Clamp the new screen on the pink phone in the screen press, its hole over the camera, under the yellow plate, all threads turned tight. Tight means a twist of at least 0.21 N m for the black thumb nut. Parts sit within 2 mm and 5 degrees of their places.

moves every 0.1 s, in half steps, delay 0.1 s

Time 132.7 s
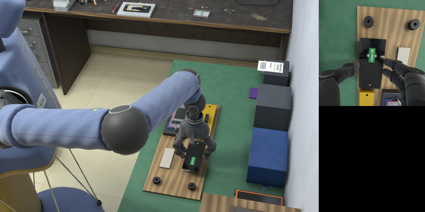C543 R518816520499600500403499525064t500454677i515541678m485541678e469688432

R493482523501462498500
R492478530501454498500
R493482533500452500500e505480528
R491484535500448500500
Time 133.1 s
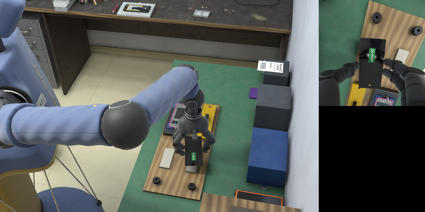C543 R517813524499600501400499499064t500454677i515541678m485541678e469686434

R492484538500446497500
R492486540500444497500
R491488542500442500500e509482536
R491488545500438500500e509480539
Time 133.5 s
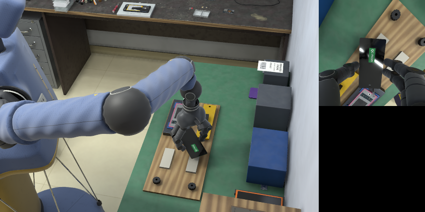C543 R516811532500600500409500459064t500454677i515541678m485541678e470681441

R489488546501434498500e507480541
R490490549501432498500
R488492551501428498500
R489492553501426498500
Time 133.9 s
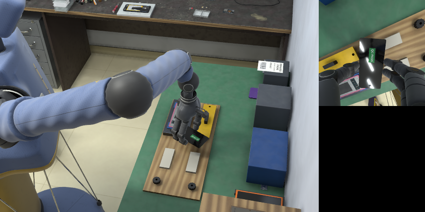C543 R514809542500600500439500421064t500454677i515541678m485541678e471676451

R489492553498426499500e507480553
R489494553498426499500e506478558
R489496556501426498500e504480554
R490496552501426498500
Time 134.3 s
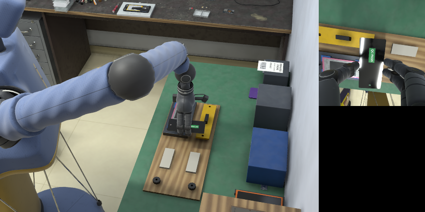C543 R512808552500600499483500401064t500454677i515541678m485541678e473671462

R490498549501428498500
R490498549500430500500
R490500549498432499500
R488500548500436497500
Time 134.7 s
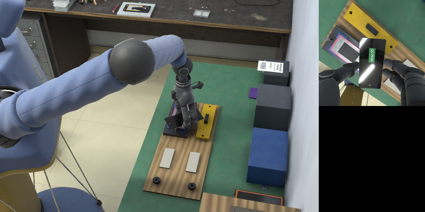C543 R510808562500600500536500407064t500454677i515541678m485541678e473667473

R489502546501440498500e500486550
R492502540500442500500e498488548
R493502539498444499500
R493506536498448499500
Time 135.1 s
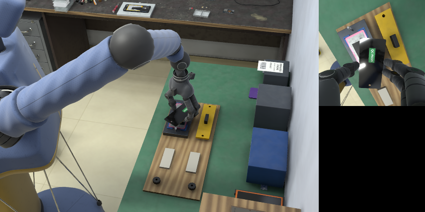C543 R508809573501600500577499436064t500454677i515541678m485541678e473664484

R491506535501452498500
R491508532501454498500
R492510528500456500500
R494506519500472500500
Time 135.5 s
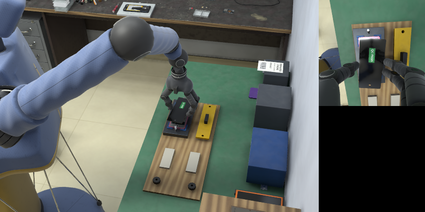C543 R507811580502600500595498468064t500454677i515541678m485541678e472663492

hold
hold
hold
R499508502
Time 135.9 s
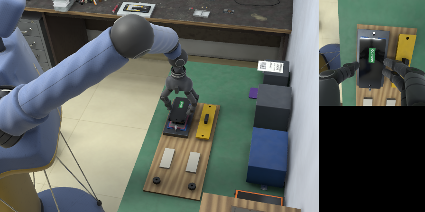C543 R507812581501600500597499476064t500454677i515541678m485541678e472663495

R500516500
R500522500
R500522500498500499500
R498520499
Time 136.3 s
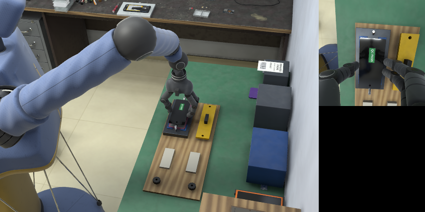C543 R507816581501600500597499476064t500454677i515541678m485541678e474665495

R497516500
R497512500
R499506502
hold
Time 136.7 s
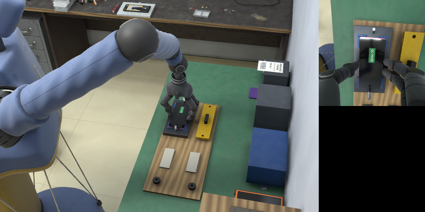C543 R507820580502600500597498476064t500454677i515541678m485541678e476667496

R497498503
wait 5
Rt500502500i500499500m500499500
R497500503t500501500i500499500m500499500
Rt500498500i500502500m500502500
Rt500497500i500503500m500503500
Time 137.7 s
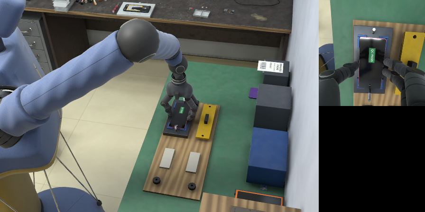C543 R507820581502600500597498476064t500454677i515541678m485541678e476668496

Rt500495500i500505500m500504500
R497498500t500493500i500507500m500507500
Rt500493500
Rt500497500m500505500
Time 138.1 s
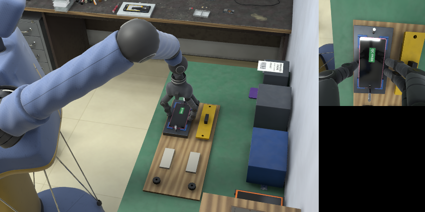C543 R507820581502600500597498476075t500449677i515547678m485546678e476668496

Rt500501500
hold
Rt500502500
hold
R499494502e499496504
R499488502
